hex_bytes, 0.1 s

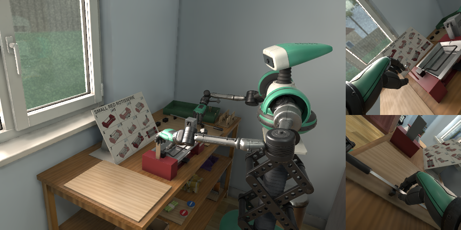R 237 752 1783, -4 100 -7, -53 -8 -85, 3, tips 15 38 125, 24 57 125, 6 56 125, -10 41 64, -21 39 58. L 4 587 1094, -23 90 36, 52 43 -74, 26, tips 15 -39 125, 21 -80 126, 4 -80 125, -12 -81 122, -28 -83 109. Base. Camera 789, 2 37 93, 100 -5 0

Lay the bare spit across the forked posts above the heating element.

7CE7FD7FD800800800FFF8008008008008008008008008008017FF7F2800800800800800800800800800BAC800800800800800800800800800800800800800800800800800800
